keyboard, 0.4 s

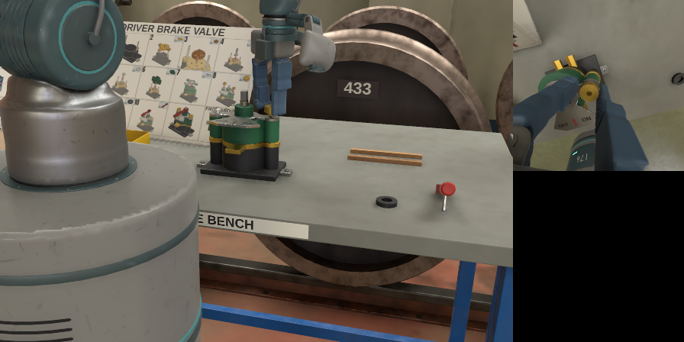R 43 261 1107, 0 100 0, 63 0 -78, 34. Camera 1251, 0 33 94, 100 -1 0

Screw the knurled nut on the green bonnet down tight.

> q1 x18
